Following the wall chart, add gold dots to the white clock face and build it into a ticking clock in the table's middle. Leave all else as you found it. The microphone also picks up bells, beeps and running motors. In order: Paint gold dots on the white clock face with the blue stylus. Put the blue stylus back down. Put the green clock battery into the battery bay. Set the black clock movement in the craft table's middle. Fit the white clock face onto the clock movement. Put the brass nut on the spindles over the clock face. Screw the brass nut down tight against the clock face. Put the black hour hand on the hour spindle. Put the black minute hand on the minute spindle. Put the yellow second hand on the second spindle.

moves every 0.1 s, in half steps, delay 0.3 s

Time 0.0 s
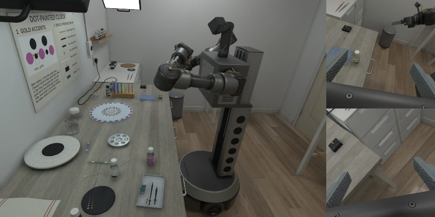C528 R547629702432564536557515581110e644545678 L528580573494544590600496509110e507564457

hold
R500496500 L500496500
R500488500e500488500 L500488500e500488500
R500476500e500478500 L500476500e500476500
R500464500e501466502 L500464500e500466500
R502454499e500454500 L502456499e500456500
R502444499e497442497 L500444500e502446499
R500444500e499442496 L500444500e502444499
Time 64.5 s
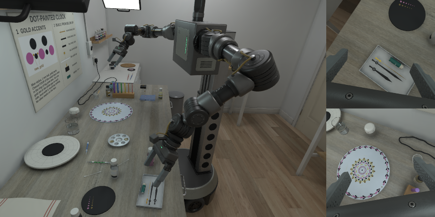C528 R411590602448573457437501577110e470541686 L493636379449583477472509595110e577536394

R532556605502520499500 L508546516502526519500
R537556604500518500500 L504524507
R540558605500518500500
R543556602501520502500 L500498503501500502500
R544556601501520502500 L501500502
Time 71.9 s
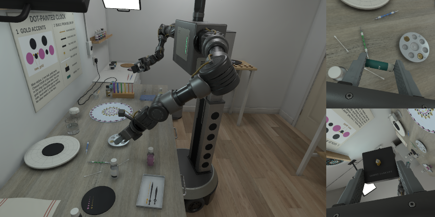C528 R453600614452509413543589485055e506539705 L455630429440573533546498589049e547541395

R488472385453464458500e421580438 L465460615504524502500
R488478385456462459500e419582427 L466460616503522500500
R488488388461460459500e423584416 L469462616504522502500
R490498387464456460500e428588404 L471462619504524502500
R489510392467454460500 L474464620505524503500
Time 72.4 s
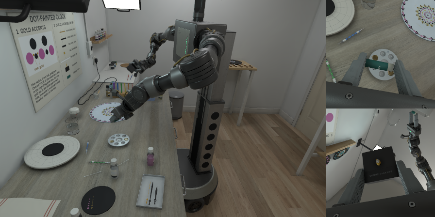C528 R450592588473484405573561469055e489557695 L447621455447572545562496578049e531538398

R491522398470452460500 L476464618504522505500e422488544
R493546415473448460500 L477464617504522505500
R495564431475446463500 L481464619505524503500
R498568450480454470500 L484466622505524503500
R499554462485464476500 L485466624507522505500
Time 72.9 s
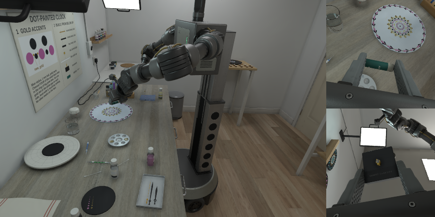C528 R447594558503456410598520493055e472580670 L439611488457569558577496563049e512536407

R501532479493478485500 L490466623507522505500e430494566
R501512492 L495466623507522505500e437492565
L504468621505522506500e443496565
L512468622506522508500e447500567
L527470618508522506500e454502564
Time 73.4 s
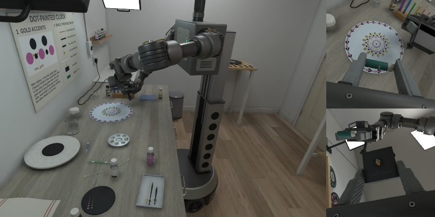C528 R447606548519442421597500523055e476603643 L435603515466565568588496548049e494534421

L542474611508522506500e462504557
L546478594508520506500e470506548
L537482573507514505500
L522488542504508502500
hold
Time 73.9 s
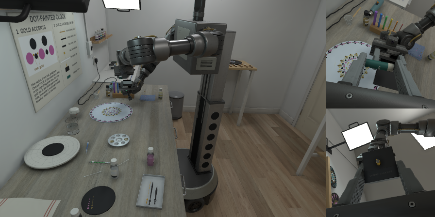C528 R447606548519443420597500524055e476602642 L441595548478559577596499528049e481534438

L502500499
hold
hold
hold
L502508493502502493500
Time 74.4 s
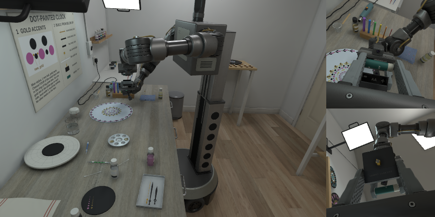C528 R446606548519443420597500524055e476603643 L445593555481557580597500523049e478534443

L504516483504502486500
L507524476505504481500
L506526479505504481500
L503522487503502487500
L502516496
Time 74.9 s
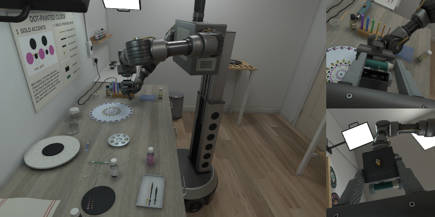C528 R446606548519443420597500524055e476603643 L446595553485557581597493522049e479536442

L501512502
L498512501
L493508501
L490504498
L492504499498498510500
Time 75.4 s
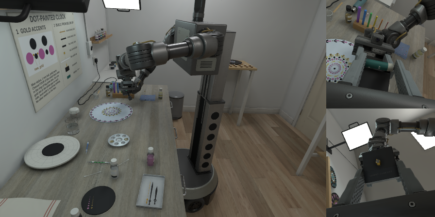C528 R446606548519443420597500524055e476603643 L446600551490556582597486521049e480540440

L494506499495496519500
L497506500494494521500
L497504497494494518500
L500504500
R502498499
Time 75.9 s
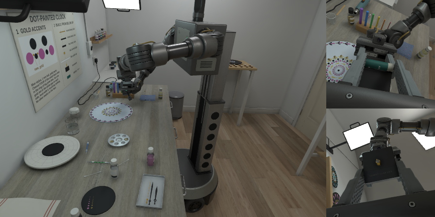C528 R446607548519443420597499523055e476603643 L445601551487556582597491521049e480541441

hold
L497502500498500501500
hold
hold
L500500500500500500500
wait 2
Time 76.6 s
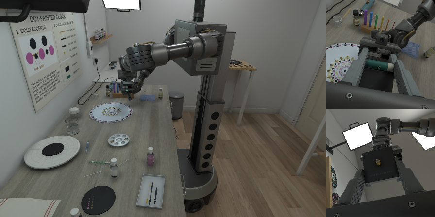C528 R446607548519443420597500523055e476603643 L445602551481557580597500523049e480541440

L500500500
hold
L498502501
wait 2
L500502500500498500509
hold
L500502500500500500510
hold
L501502502
hold
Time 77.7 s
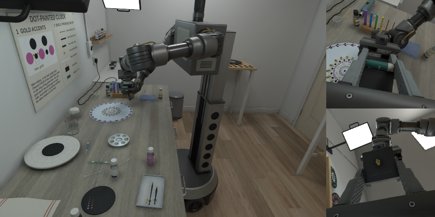C528 R446607548519443420597500524055e476603643 L445602551481557580597500524050e480541440

L503498500
L504492499
L504488499498500501489
hold
hold
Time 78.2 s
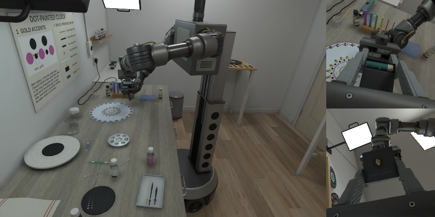C528 R446606548520443420597500524055e476603643 L445601551481557580597499523059e480541440

hold
L500500500500500500481
hold
hold
hold
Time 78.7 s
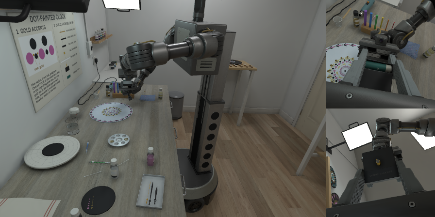C528 R446606548519443420597500524055e476603643 L446600551481558580597500523041e480539440

L500500500500500500489
hold
hold
hold
hold
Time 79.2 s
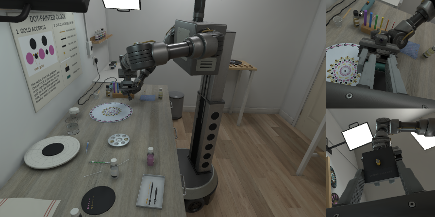C528 R446606548519443420597500524055e476603643 L446600551481558579597500523018e480539440

hold
L501502502
L501506502
L500510503
L500512503
L500514503
L501518502
L501518502
L501518502
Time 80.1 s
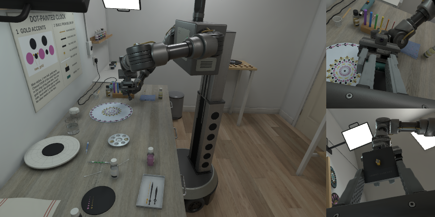C528 R446606548519443420597500524055e476603643 L446601552481557580597500523018e480541440

L500516500
hold
hold
R500496487502510512500 L500500497
R499504477506522523500 L502486493
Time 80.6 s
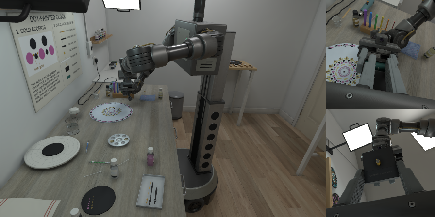C528 R446608549519443420597500524055e476603643 L446603552481556580597500523018e480542441

R499516467514534535500 L502464493
R498528466517540543500 L501454486500498500500
R495532465522542549500 L500466453496486495500
R495532465524540551500 L498490416491474489500e532462448
R494532464525536552500 L497508389486464486500e541466440
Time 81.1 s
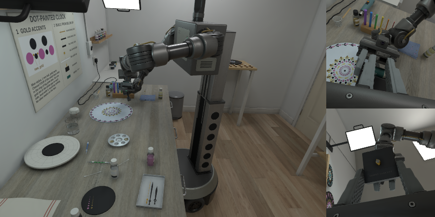C528 R446609545516449415599512511055e473599644 L446600551481557580597500523018e480540440

R495534463525534552500 L495520377484460484500e546472439
R495532465528532552500 L495524374486458486500e550482438
R497534468529528554500 L495526374487456487500e551486442
R496532470531524557500 L494522376488456489500e552486447
R495534468533522556500e482482491 L495524374488454489500e553488451
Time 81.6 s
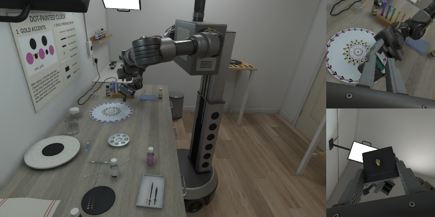C528 R445617536503471404583554486055e464590644 L445597531469565569589495545018e489532427

R495534468533520556500e475474479 L495524372490454490500e554490455
R496534470536516556500e471474472 L497524373489454493500e554494458
R494532471536514556500e470472467 L495522374492454496500e555498460
R496536473537512555500 L496522376493454498500e553500464
R496536473539508553500 L495522374493454498500
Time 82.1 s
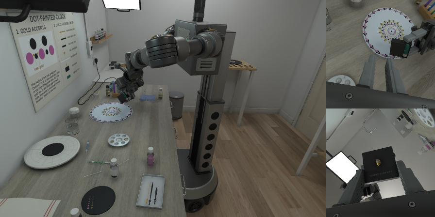C528 R443626528490496401545589491055e458584642 L444604499453575547565493576018e502529414

R496536473542504554500e488492473 L495522374494454499500
R497536474543502552500e490494472 L497522373494452502500
R498536476543498552500e488494466 L499520373495452504500
R495534475544496550500e489496465 L498520372495454507500
R497536477545494548500e491496461 L498520372496454508500
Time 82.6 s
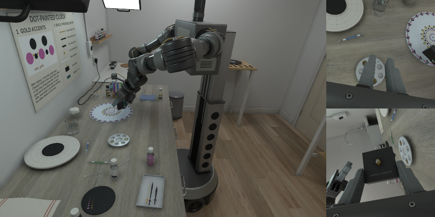C528 R442634521477520405499598521055e452579634 L443609467441578521530497595018e516529405

R496538480547492547500 L498520372498454510500
R496538480548488546500 L498518378496456511500
R496540483551486543500e490490446 L499516392496462511500
R497540484550484542500e494492445 L499510418498470510500
R498542488552482538500 L500504453499482506500
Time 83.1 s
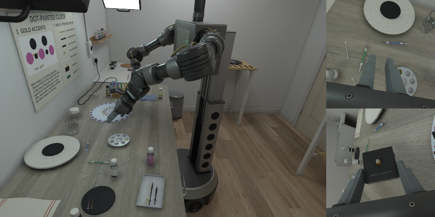C528 R441644515467543416459573554055e449578624 L442614435434575493490500599018e529533399

R498540491553478536500 L500500484
R498540494551478533500 L500500500
R497542497547478529500
R499540498531486519500
R499534498
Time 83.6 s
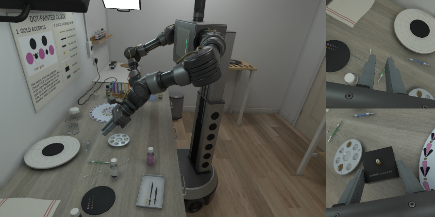C528 R440654511459563434431525568055e447574608 L442617417433571478468500595018e534536397

R501532502
R500522503e511522501
R501514502e508518504
hold
hold
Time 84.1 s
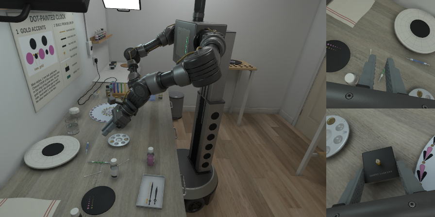C528 R440664510455571445422500563055e449575598 L442617417433571478468500595018e534536397

hold
hold
R500500500500500500510
hold
hold
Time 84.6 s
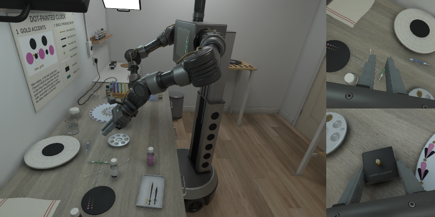C528 R440665510455571445422500563055e450577599 L442617417433571478468500595018e534536397

hold
R500500500500500500515
hold
hold
hold
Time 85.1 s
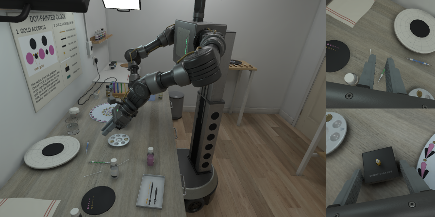C528 R440665510455571445422500563065e450577599 L442617417433571478468500595018e534536397

hold
hold
hold
R501486502 L497506528510490497506
R498470504499502498503 L496512561522478495517
